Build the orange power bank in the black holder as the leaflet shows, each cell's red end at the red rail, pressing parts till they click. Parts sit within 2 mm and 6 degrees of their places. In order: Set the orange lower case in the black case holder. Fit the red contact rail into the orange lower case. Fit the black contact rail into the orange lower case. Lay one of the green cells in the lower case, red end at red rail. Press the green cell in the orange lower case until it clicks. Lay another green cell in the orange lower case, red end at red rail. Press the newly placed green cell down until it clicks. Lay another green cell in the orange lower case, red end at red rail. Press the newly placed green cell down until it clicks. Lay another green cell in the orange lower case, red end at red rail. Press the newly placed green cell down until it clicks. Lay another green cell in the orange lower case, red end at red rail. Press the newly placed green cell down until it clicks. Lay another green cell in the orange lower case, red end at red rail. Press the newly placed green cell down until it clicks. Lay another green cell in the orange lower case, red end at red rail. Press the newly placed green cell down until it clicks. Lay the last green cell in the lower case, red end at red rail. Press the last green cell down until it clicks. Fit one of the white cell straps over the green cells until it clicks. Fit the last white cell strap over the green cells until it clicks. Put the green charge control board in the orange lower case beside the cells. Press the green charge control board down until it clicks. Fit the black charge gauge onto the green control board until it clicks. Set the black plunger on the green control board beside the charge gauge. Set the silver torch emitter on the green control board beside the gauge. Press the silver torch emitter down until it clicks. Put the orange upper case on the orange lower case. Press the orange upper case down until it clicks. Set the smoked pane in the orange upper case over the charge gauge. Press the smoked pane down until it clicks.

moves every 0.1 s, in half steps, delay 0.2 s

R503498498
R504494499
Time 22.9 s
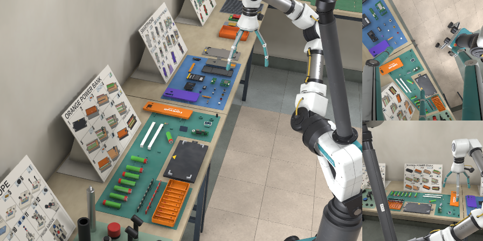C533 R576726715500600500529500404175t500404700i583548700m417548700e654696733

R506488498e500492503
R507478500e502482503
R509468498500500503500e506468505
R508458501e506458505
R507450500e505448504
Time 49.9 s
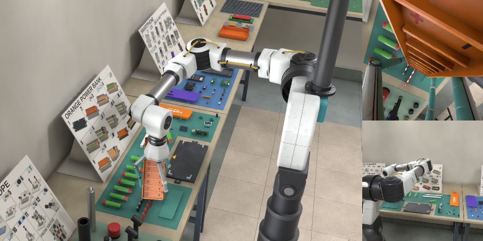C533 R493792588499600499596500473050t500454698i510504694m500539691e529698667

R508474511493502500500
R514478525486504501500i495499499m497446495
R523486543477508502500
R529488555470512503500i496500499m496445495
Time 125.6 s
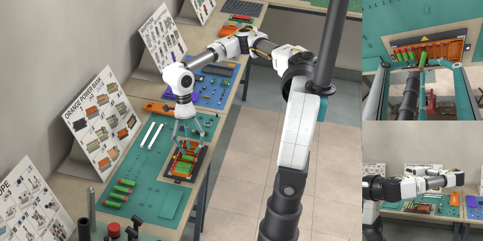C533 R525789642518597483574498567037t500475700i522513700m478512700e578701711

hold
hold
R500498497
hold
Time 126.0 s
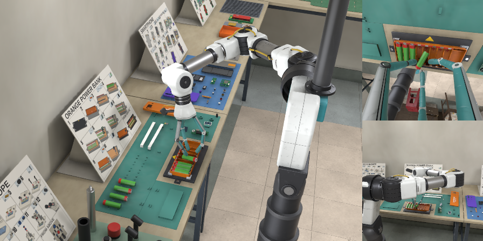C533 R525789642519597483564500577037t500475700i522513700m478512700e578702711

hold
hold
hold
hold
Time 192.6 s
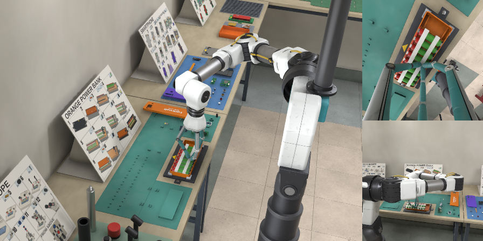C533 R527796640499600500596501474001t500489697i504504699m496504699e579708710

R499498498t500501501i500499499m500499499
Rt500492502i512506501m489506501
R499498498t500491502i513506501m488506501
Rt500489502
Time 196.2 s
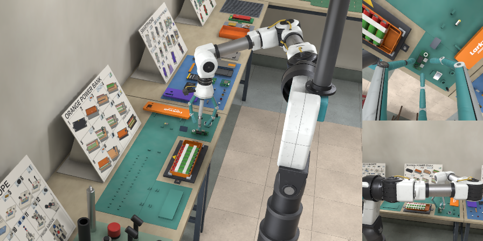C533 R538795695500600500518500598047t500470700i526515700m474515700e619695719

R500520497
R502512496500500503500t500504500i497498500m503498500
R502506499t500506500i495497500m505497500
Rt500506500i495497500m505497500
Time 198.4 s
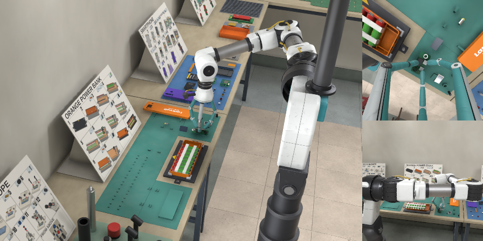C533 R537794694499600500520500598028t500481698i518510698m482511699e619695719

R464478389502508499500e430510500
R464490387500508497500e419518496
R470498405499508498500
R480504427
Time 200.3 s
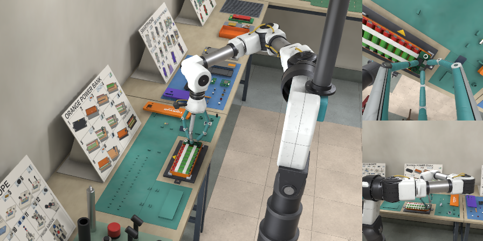C533 R529795669500600500526500597028t500481698i518510698m482511699e600699717

R500508497
R500510497t500503499i494497498m507496498
Rt500497500i501500500m500499500
Rt500493501i505503501m496502501
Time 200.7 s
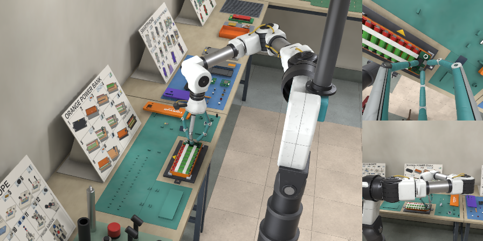C533 R529795669500600501526499597028t500481698i518510698m482511698e599700717

Rt500492502i506504502m495503502
Rt500494501i507504502m494503502
Rt500498500i509504503m493503502
Ri509504503m492503503
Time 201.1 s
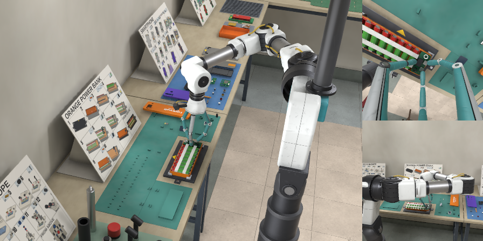C533 R529796669500600501526499597035t500473700i518512697m481512698e599700717

Rt500501500i501500500
Ri498499499m491504504
hold
Ri498499500m490504504
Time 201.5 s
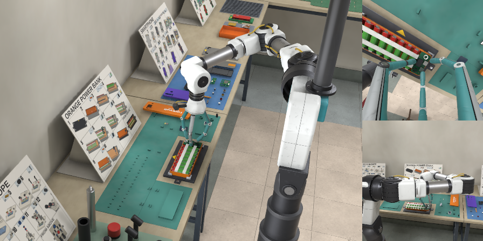C533 R529796669500600501526499597040t500473699i525514699m480512697e599700717

Ri499499500m489505505
hold
Rm488504505
Rm500499500
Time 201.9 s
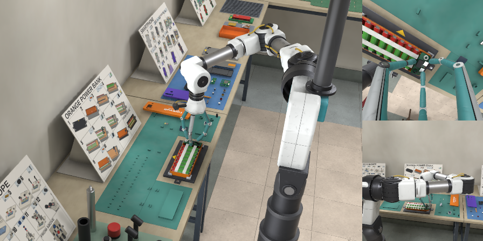C533 R529796669500600501526499597044t500473699i523514699m472516702e599700717

Rm506497498
Rm507497497
hold
Ri501500501
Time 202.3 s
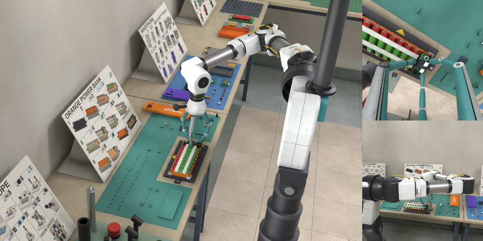C533 R529797669500600501526499597042t500473699i523513699m474515701e599700717

Rm502499499
hold
hold
Rt500496501i503502502m499501500
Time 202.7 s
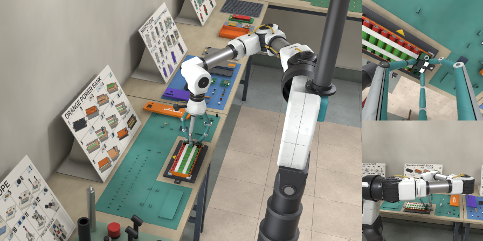C533 R529797669500600501526499597041t500473699i523513699m476514699e599700717

Rt500496500i504502501m498501500
Rt500495500i504503501
Ri505503501
R500500497497500500500t500495501i505504502
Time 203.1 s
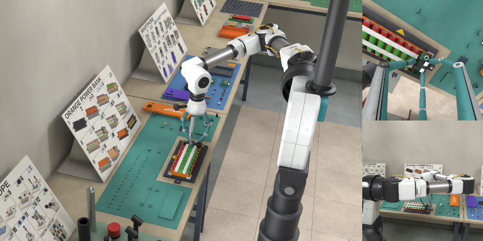C533 R529797669500600501526499597043t500472699i524513699m474515699e599700717

R502498499492500503500t500495501
R503496500485502504500t500494501i500500499
R504496502479502506500i498498499
R501494502479500506500
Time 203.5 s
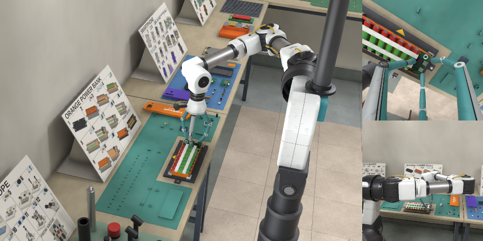C533 R529797669499600497526503596048t500471699i528517701m474515699e602700718

R501496502486500505500
Rt500498501
R502498499498500501500t500502500
Rt500504500
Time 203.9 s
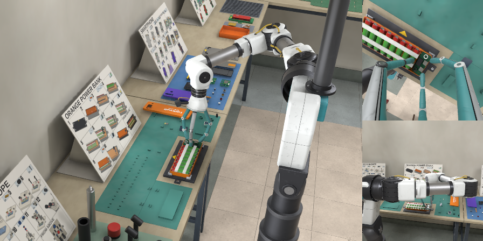C533 R529796669496599487527513596050t500466700i526515700m474515699e607699718

hold
hold
hold
hold
hold
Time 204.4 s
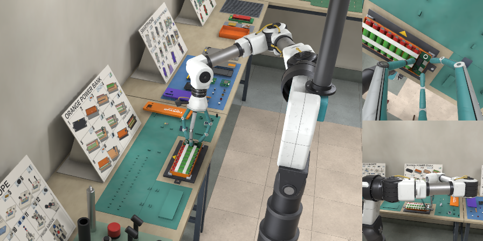C533 R529796669496599487526513596047t500470700i526515700m474515699e607699718

R501498494
R500496493
hold
R500496493
R500498493
Ri499498499
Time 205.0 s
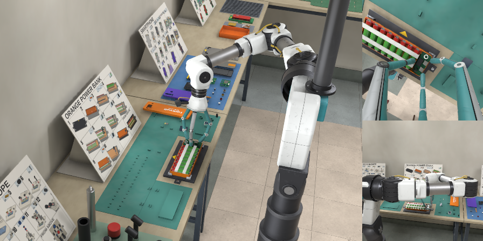C533 R529796669496599487526513596048t500470700i526516700m474516700e607699718

R501496492506500498500m500497500
R501492492515500496500
R500492490521500494500i500497499
R498492491521500494500m501496500
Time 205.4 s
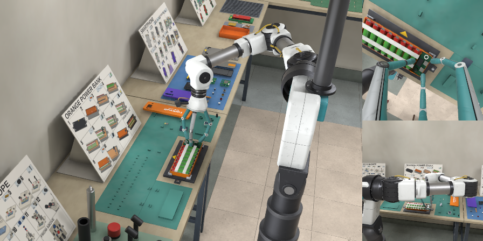C533 R529796669497599490526510596048t500470700i526517699m474517700e605699718

R500496493516500495500m501500500
R500496497i500501501m500501500
hold
hold
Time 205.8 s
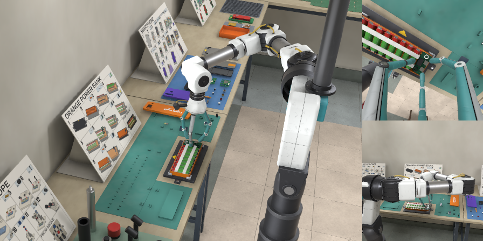C533 R529795668500600500526500596046t500470700i526514699m475514700e599700717

Rt500500499
hold
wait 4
R502494496498500501500
R502490496497500500500t500502501i497498500m503499500
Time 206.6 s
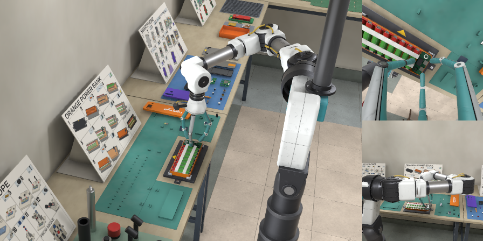C533 R529795669500600501526499596047t500470699i526515700m474515700e599700717

Rt500507501i492496500m508496500
R502494499t500511500i491495500m509495500
Rt500511497i486492496m514492496
Rt500502500i499499500m501499500
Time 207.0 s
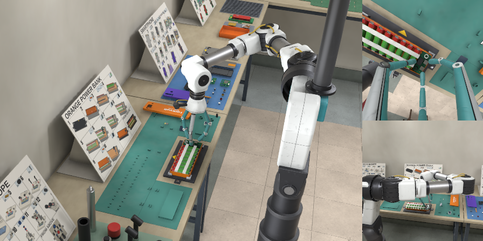C533 R529794668500600499526501596032t500477700i519511700m481511700e600700717

Rt500504499i495497498m505497498
Rt500516495i482489493m518489493
R500500497t500502500i498499500m502499500
R500502497t500493503i509505504m491505504
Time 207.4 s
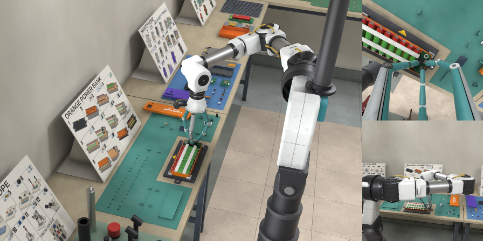C533 R529794668500600499526501596006t500488697i507504696m493504696e600700717

R501506494
R501506494t500497501
R502508496m497502501
R500508497
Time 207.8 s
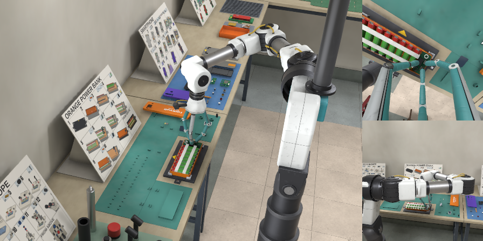C533 R529795668500600499526501596022t500482700i515508699m485509699e599700717

R500504497
hold
hold
hold
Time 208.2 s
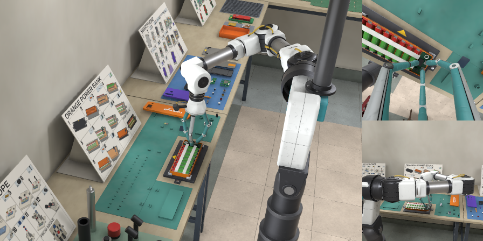C533 R529796668500600500527500596024t500482700i516509700m484509700e599701717

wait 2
R500508497
R502514496m500499500
R502520496
R503524498i501500500
Rm501499501
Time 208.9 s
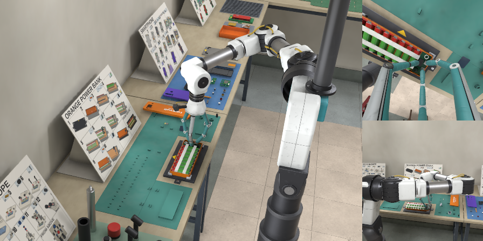C533 R529797668500600500527500596024t500482699i515509699m484509699e599701717

Ri502500501
Rt500503499i498499500m503499500
Rt500509497i491495498m509495498
Rt500514495i484491495m516491495
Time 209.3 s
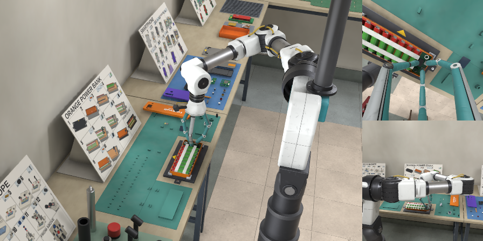C533 R529797668500600500527500596023t500482699i516509698m484509698e599701717

R503518498t500515495i481489494m519489494
R503504500t500508498i493495498m508495498
R506486508t500496502i507505503m493505503
R510472520t500489503i514510505m487510505
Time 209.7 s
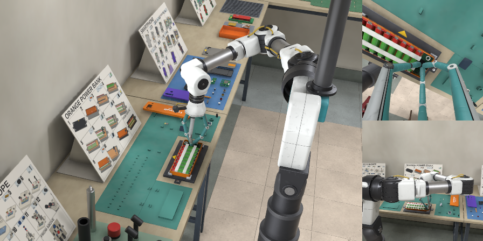C533 R528798667500600499526501596000t500490696i504501694m495501694e599701717

R517464535502498499500t500493502i511508504m489507504
R530468563501496502500t500491501i510506502m490506502
R539482588500494500500
R547492612500494500500
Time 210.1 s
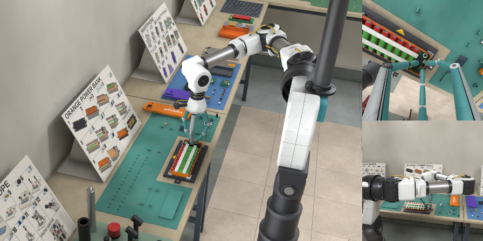C533 R530794672500600499526501597026t500480699i517510699m483509699e605699718

R550496620500494500500
R550498623500492500500
R550498620
R545498609503494500500
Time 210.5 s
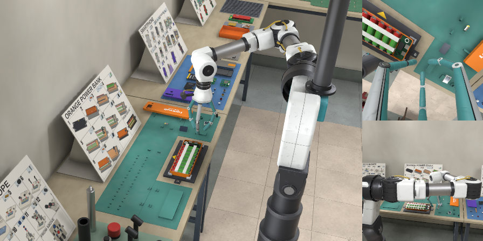C533 R538793691500600499522501597037t500475699i521512699m479512699e621694719

R540500593503494500500
R529508568
R519514546
R512512523500498500500
